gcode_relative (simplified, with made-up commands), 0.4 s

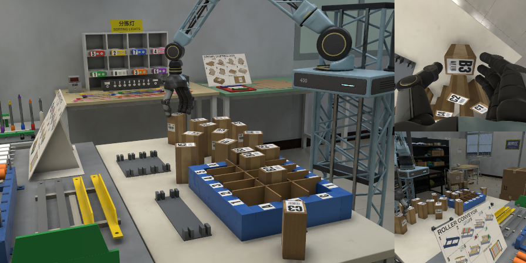R 471 -554 157, 0 0 -100, -98 -19 0, 81, tips 0 -53 176, 30 51 178, 0 51 178, -30 51 178. Camera 1575 1032 548, -59 -77 -25, -79 61 -2

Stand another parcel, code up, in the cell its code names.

G91 G1 X-0.5 Y-0.4 Z-21.1 A-0.2 B-0.1 C0.0 S68.0
M100 (thumb) 0.0 5.5 0.0
M100 (index) 0.0 -7.4 0.0
M100 (middle) 0.0 -7.4 0.0
M100 (ring) 0.0 -7.4 0.0
